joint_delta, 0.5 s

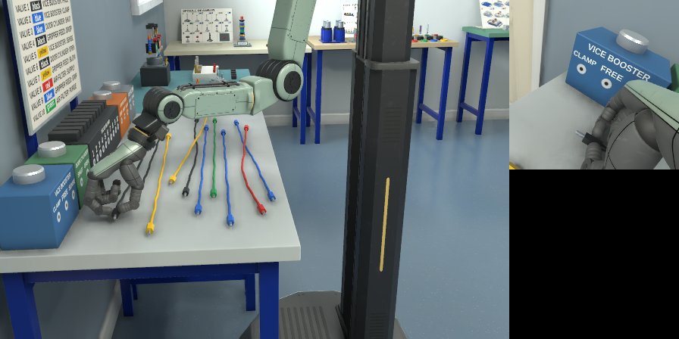R joints -37 9 86 -6 -55 33, 539 370 862, -5 26 -96, 98 19 0, 1, tips 22 40 127, 25 69 129, 8 52 84, -13 48 75. Torso joints 768. Base. Camera 275 1443 1357, -3 -94 -35, -100 4 -1

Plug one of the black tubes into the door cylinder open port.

R500501547504451493499t500503499i500498501m500501493r500501495 B500500500
